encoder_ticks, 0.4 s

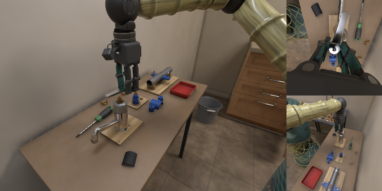R joints 130 30 70 107 -58 -84 -6, 641 -25 981, 0 -2 -100, 96 -26 1, 33. Torso joints 417. Camera 351 297 1199, 49 -70 -52, -82 -58 0
3525,2393,2842,3267,1391,1094,1979,33,417

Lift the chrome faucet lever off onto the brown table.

3615,2464,2728,3393,1443,1133,2461,23,416
